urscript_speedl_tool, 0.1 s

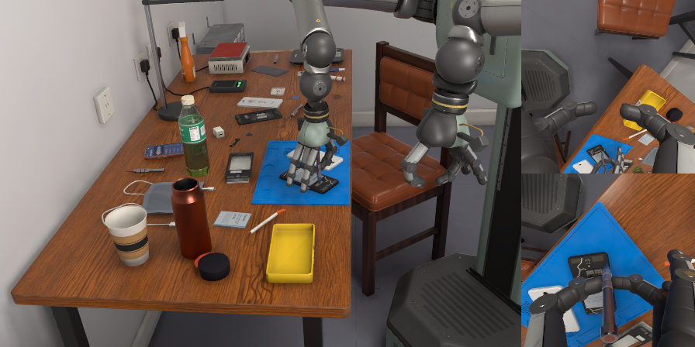R 88 702 1224, 0 100 0, -72 0 -70, 5, tips 0 -13 129, 23 81 144, 0 10 131, -23 81 144. L 266 553 884, -17 98 -8, -91 -18 -37, 26, tips 0 23 129, 23 -102 129, 0 -21 131, -23 -102 129. Base. Camera 770, -4 49 87, 100 8 0

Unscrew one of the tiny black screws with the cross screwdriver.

speedl(in_tool([-0.009, -0.005, -0.003, -0.05, -0.01, 0.41]), a=5) # right
rq_move(255) # right
set_thumb([0.000, 0.000, 0.000]) # right
set_index([0.000, 0.000, 0.000]) # right
set_middle([0.000, 0.000, 0.000]) # right
set_ring([0.000, 0.000, 0.000]) # right
speedl(in_tool([0.000, 0.000, 0.000, 0.00, 0.00, 0.00]), a=5) # left
rq_move(201) # left
set_thumb([0.000, 0.000, 0.000]) # left
set_index([0.000, 0.000, 0.000]) # left
set_middle([0.000, 0.000, 0.000]) # left
set_ring([0.000, 0.000, 0.000]) # left
set_base([0.000, 0.000, 0.00])
